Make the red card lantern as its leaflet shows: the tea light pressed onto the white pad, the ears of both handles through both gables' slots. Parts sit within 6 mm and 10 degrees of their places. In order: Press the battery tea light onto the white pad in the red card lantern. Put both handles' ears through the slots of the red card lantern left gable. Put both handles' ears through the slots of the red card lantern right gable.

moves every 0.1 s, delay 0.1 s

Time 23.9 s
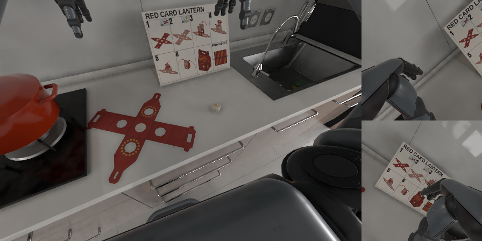C553 R531526358500600499469501595096t517487622i529606624m506607625r482607621e603531300 L432526348500600500533500406096t517513622i529394623m506393625r482393621e397542277

hold
B496500499
B484500497
B469500495
B456500493
B447500491
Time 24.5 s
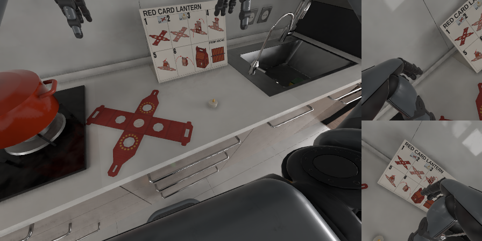C554 R531527358500600499469501595096t517487622i529606623m506607625r482607621e603531301 L432527348500600499533499406096t517513622i529394623m506393625r482393621e396541278

B444501490
B445501490
B451500493
B461500496
B475500496
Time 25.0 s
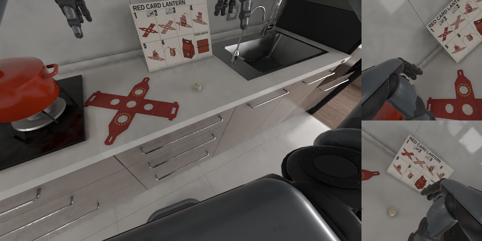C553 R531526358500600500469500595096t517487622i529606623m506607625r482607621e602531302 L432526348500600500533500406096t517513622i529394623m506393625r482393621e396542280

B490500498
hold
hold
hold
hold
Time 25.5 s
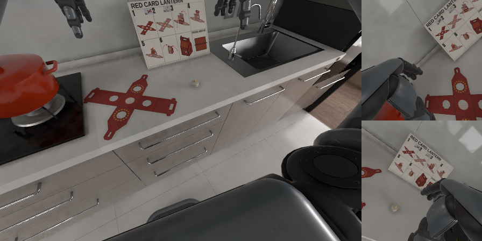C553 R531526358500600499469501595096t517487622i529606623m506607625r482607621e604531299 L432527348500600499533499406096t517513622i529394623m506393625r482393621e397542276

hold
hold
hold
hold
hold
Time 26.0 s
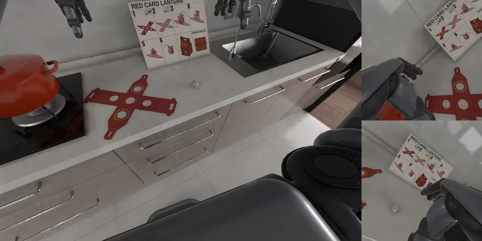C553 R531526358500600499469501595096t517487622i529606623m506607625r482607621e604531300 L432526348500600500533500406096t517513622i529394623m506393625r482393621e397542277

Lt501500500i500499500
Lt520488503i501493497m500496500r500499500
Lt550459496i502480489m500486497r499492497
Lt559429478i503472482m500473491r498484493
Lt534412458i504468474m500464482r497471483
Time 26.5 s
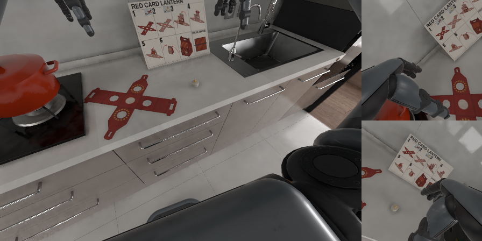C553 R531526358500600499469501595096t517487622i529606623m506607625r482607621e603531300 L432526348500600500533500406090t553490623i530383618m506384623r482388619e397542277

Lt497423456i502480482
Lt480453472m500484488
Lm500492493r499492492
Lt493494497i500499498m500495495r499493493
R499503502500498500500t500503501i500497501m500497500r500497500 L500501499500501500500t493496499
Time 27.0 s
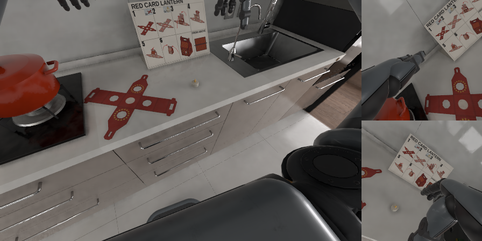C553 R531526358500600499469501595096t517487622i529606623m506607625r482607621e603531300 L432526348500600500533500406030t564400575i533358598m506348603r479359601e397542277

R494516510500491500500t500508502i499492501m500491500r501491500 L498506494500504500500i500499499m500498497e491500492
R489530519500485500500t500511501i499489501m500488500r501488500 L497511490500508500500m500498497e482502484
R486537524500482500500t500511501i499488500m500488500r501489500 L496514488500510500500m500498498r500500499e478503479
R485537524501481500500t500509500i499493500m500494500r500494500 L496514487500510500500r500501500e480502479
R486537522501482500500t500509501i500495501r501494500 L496516486499511499500e479503476
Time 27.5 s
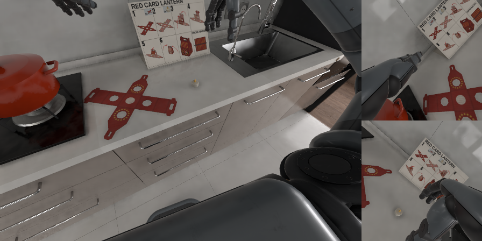C553 R526539366500600499448501585077t517500624i528592625m506594625r483594621e603537302 L431531344500600500521500402028t558397574i533357596m506348603r478356597e391542271

R487538522501482500500t500501500i500498500m500498500r500498500 L496516485500512499500m500498497e480505475
R487540523500481500500t500502500m500499500r500497500 L495517484500513500500m500499498r500499500e483510476
R486541523500481500500t500514500i500492500m500495500 L495518483500514500500m500500499
R486542523501482500500t500500499i500499500m500497500 L494521482499515499500m500501501
R487544521501483500500t500504500i500496500m500497500r500499500 L493523479499516499500r500500499
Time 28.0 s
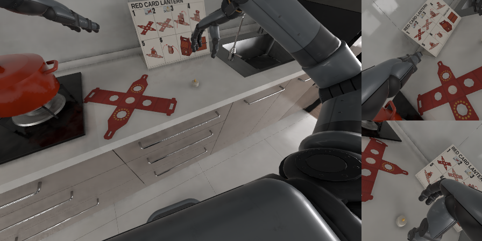C553 R519560378500600499421501562060t517511624i527586625m506590625r484589621e597548309 L429540336500600500497500400029t558397574i533357596m506346600r478355597e381547258

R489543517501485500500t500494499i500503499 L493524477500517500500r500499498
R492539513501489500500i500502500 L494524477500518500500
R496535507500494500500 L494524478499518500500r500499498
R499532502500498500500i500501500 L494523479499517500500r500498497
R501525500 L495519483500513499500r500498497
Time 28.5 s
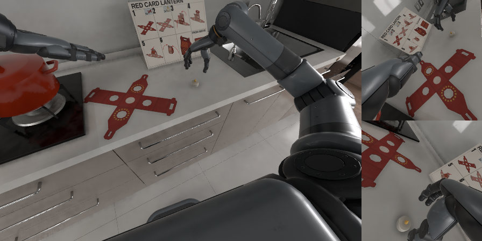C553 R514581386500600499410500544066t517506623i527588625m506588625r484589621e591559313 L425553324500600500464500407028t558397574i533357596m506347601r478358600e375558243

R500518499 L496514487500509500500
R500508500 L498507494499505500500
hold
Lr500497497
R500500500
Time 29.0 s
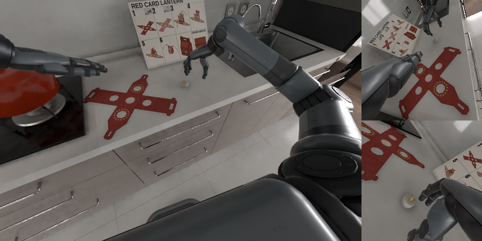C553 R514588386500600500410500544066t517506623i527588625m506588625r484589621e592562311 L424558319500600500453500412028t558397574i533357596m506347601r478358600e374563236

R498500499 Lr500497496
R491499499 Lr500498497
R484499500 Lr500500499
R479499500 Lr500501501
R477499500 Lr500501501
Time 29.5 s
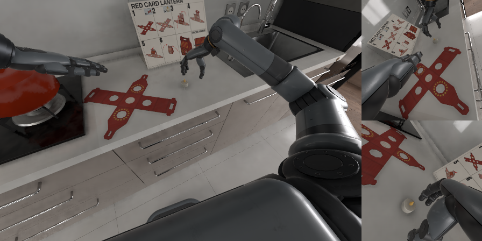C553 R510587386500600500410500544066t517506623i527588625m506588625r484589621e590563313 L424558319500600500453500412028t558397574i533357596m506347601r478355596e374563236

R479499500
R484499500
R492499499
hold
hold
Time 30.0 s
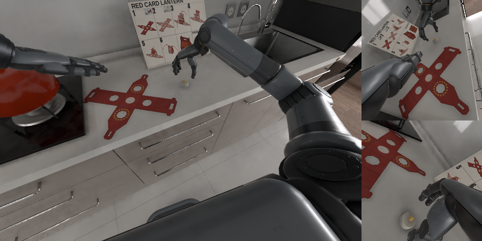C553 R501587385500600500410500544066t517506623i527588625m506588625r484589621e584563316 L424558319500600500453500412028t558397574i533357596m506347601r478356597e374563236

hold
R500508500t500505500i500496500m500497500r500497500e502500498
R501517500t500506500i500495500m500495500r500495500e503503497
R501523500t500506500i500495500m500495500
R501524500t500504500i500495500m500495500r500495500
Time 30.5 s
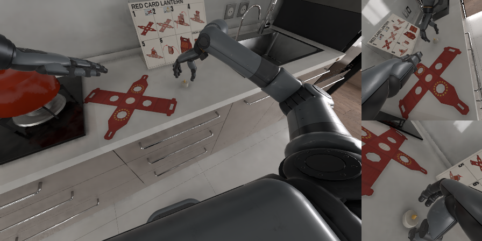C553 R502592385500600500410500544058t517510623i527584625m506585625r484585621e585564316 L424559319500600500453500412028t558397574i533357596m506347601r478356597e374563236

R500522500t500504500i500498500m500499500r500496500
R500519500t501514499i499492499m500496499
R500512499t500502500i500498500m500499500
Rt500499500i500500501m500499500
Rt500497501i500503501
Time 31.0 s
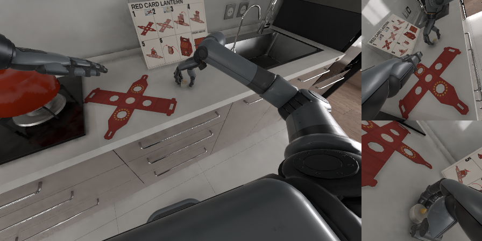C553 R502600386500600500410500544046t517516623i526577624m506580624r484581621e585568315 L424559320500600500453500412028t558397574i533357596m506347601r478356597e374563237

hold
R500505500t500497500i500505500
R500502500t500497500
R499498500t500501500i500498500m500497500r500497500
R499497500t500509500i499491500m500492500r501492500
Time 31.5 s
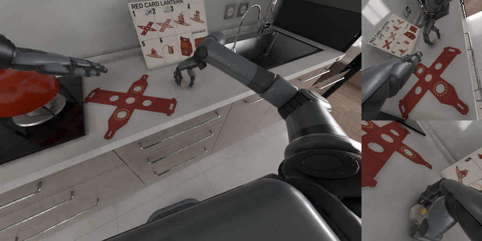C553 R502600385500600500410500544049t517514623i526579625m506580624r484581621e585568314 L424559319500600500453500412028t558397574i533357596m506347601r478356597e374563236

Rt500512500i499488500m500488500r501488500
Rt500511500i499493500m500488500r501488500
Rt500499500m500495500r500495500
Rt501500500m500501500r500495500
Rt501508498i499493498m500500499
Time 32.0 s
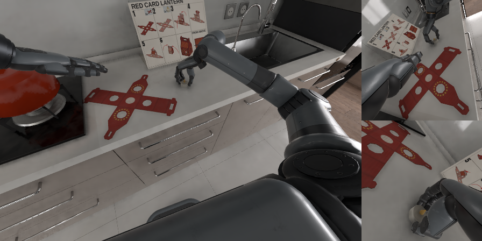C553 R501599385500600500410500544031t516521624i526570625m506568625r486567621e585568314 L424559319500600500453500412028t558397574i533357596m506347601r478356597e374563236

Rt502518496i499490498m500497499r500497500
Rt502522494i499488497m500495498
Rt502520495i499487497
Rt503520495i499484496m500494499r500498500
Rt503519495
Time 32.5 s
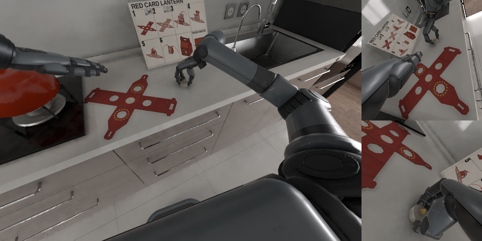C553 R502599385500600500410500544027t515525623i526570625m506568624r486564621e585568314 L424559319500600500453500412028t558397574i533357596m506347601r478356597e374563236

hold
R500498499i499485496m500495498 L500501499500501500500
R497490499 L500506495500504500500
R494482498 L501511490500508500500
R490479495 L501517485500513500500
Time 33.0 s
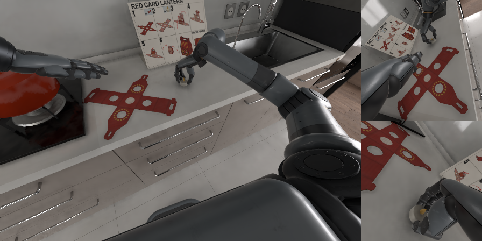C553 R501596385500600500410500544027t515524623i526570625m506567624r486562621e585567315 L424560318500600500450500414028t558397574i533357596m506347601r478356597e374563235

R486481493 L500520483500515500500
R480488491500496500500 L501523481500517500500
R475496489500491500500 L501524480500518500500
R471500488500486500500 L501522482500516500500
R469500487500483500500 L501519485499514500500
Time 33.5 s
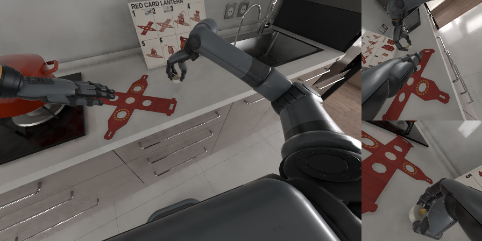C553 R490590380500600500407500536027t515524623i526570625m506567624r486562621e580565318 L425572308500600501426500433028t558397574i533357596m506347601r478356597e375572226

R470500486500482500500 L500516487499512500500
R470500486500481500500 L500514488500510500500
R471500487500481500500t505520495 L501513489500509500500
R471500487500481500500 L501512490499509500500
R471500487500481500500 L500511491499508500500
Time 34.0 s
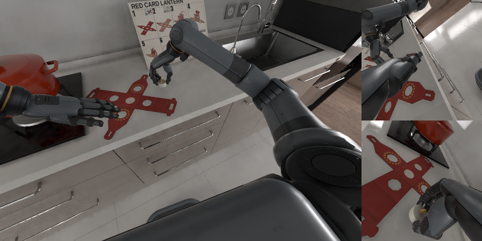C553 R474590373500600500400500502027t516524623i526570625m506567624r486562621e567565323 L425580302500600500414500450028t558397574i533357596m506347601r478356597e377577220

R472500488500482500500 L500510491500508500500
R472499487500482500500 L501510491500508500500
R471499486500482500500 L501510491500507500500
R470500486500482500500 L500510492500507500500
R469500486500482500500 L500509493500507500500
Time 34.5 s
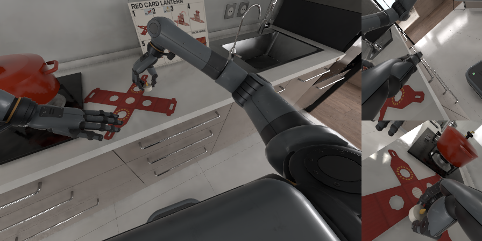C553 R459590366500600500405500467027t517524623i526570625m506567624r486562621e551564327 L425586297500600500407500463028t558397574i533357596m506347601r478356597e378580217

R468500486500483500500 L500508493500506500500
R468500486500485500500e466487499 L500507494500505500500
R474503488501491500500 L500504496
R480507491501497500500t502520495
R487510494 L501500500
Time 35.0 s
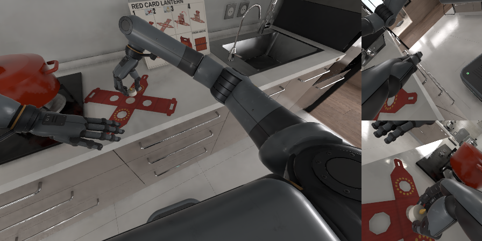C553 R443591359500600500417500445027t517524623i526570625m506567624r486562621e533559327 L425590294500600500404500471028t558397574i533357596m506347601r478356597e379581215

R491510496
R495507498
hold
hold
R501500500
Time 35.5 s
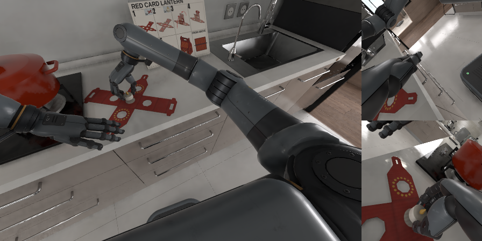C553 R440594357500600500417500445027t516524623i526570625m506567624r486562621e530560325 L425590294500600500404500471028t558397574i533357596m506347601r478356597e379581215

hold
R501503500
R501506500
R501509500
R500510500500499500500
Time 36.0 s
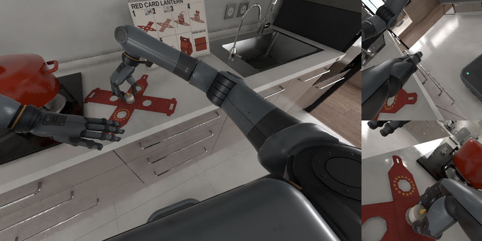C553 R440596357500600500416500445027t516524623i526570625m506567624r486562621e530561325 L425590294500600500404500471028t558397574i533357596m506347601r478356597e379581215

R500510500
R500508500
R500507500
hold
R500505500
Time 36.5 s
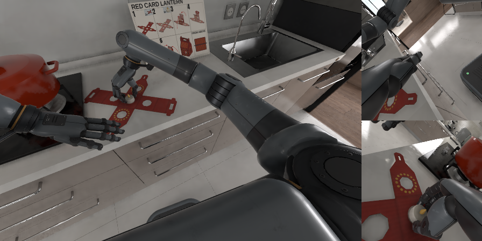C553 R440599358499600501417500444027t516524623i526569625m506567624r486562621e530562325 L425590294500600500404500471028t558397574i533357596m506347601r478356597e379581215

R500502500
R500495500
R500487500
R500481499
R500482499
